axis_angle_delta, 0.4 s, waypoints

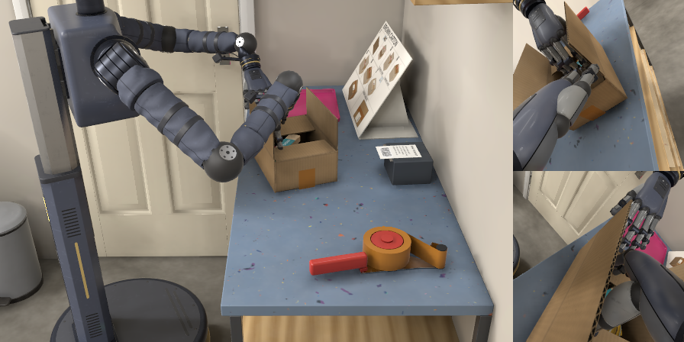R 480 -187 106, 0 -2 -100, 15 99 -2, 96, tips 15 -8 124, 21 106 124, 4 106 125, -12 107 122, -28 104 102. L 504 15 101, 0 -6 -100, 9 99 -6, 29, tips 55 -104 74, 26 -144 97, 5 -152 103, -17 -145 97, -40 -124 85. Base. Camera -172 -1654 889, 33 81 -49, 92 -39 -4

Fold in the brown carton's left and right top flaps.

right position: 0.0 -0.1 -0.2; rotation: 0.21 0.89 0.41 0.1; gripper: 9.6; thumb: 0.0 -0.2 -0.1; index: 0.0 0.0 0.0; middle: 0.0 -0.1 0.0; ring: 0.0 -0.1 0.0
left position: 2.7 0.5 5.3; rotation: -0.51 -0.09 0.85 15.1; gripper: 2.9; index: 0.0 0.0 0.0; middle: 0.0 -0.1 -0.2; ring: 0.0 -0.1 0.0; little: 0.0 -0.1 -0.1
base: 0.0 0.0 0.0
